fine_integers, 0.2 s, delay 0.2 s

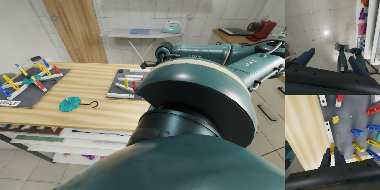R 166 -485 77, 2 -1 -100, 35 -94 2, 12. L 291 322 164, 0 -1 -100, 0 -100 1, 110. Base. Head -65 45. Camera 63 -70 459, 31 -64 -70, -90 -43 0
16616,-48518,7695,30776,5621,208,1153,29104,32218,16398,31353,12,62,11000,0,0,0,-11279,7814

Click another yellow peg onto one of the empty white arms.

16555,-48578,7380,30887,5637,161,13,29215,31967,16510,31386,11,38,11000,8,11,1,-11278,7814
